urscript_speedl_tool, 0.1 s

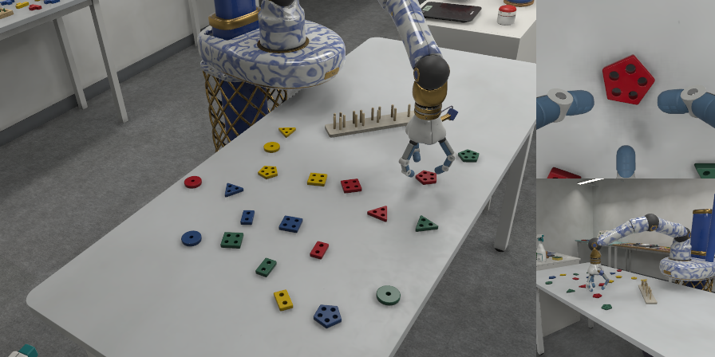R 314 791 1139, 0 100 0, 9 0 -100, 59, tips 0 -38 139, 33 19 139, -32 19 139. Base. Camera 833, -4 57 82, 100 7 0

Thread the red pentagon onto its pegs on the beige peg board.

speedl(in_tool([0.000, 0.000, 0.000, 0.00, 0.00, 0.00]), a=5)
rq_move(147)
set_thumb([0.000, 0.000, 0.000])
set_index([0.000, 0.000, 0.000])
set_middle([0.000, 0.000, 0.000])
set_base([0.004, 0.070, 0.00])
